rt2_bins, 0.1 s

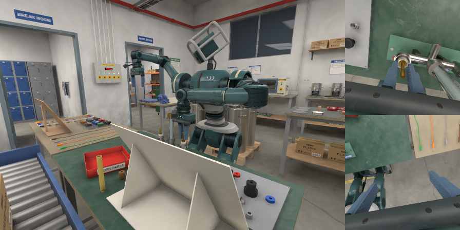R 286 -437 363, 0 0 -100, 0 -100 0, 110. L 392 85 121, 0 -1 -100, 0 -100 1, 20. Base. Camera 984 591 395, -70 -68 -20, -70 72 -2

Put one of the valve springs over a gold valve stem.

0 128 128 128 128 128 128 0 128 129 141 128 128 128 209 128 128 128
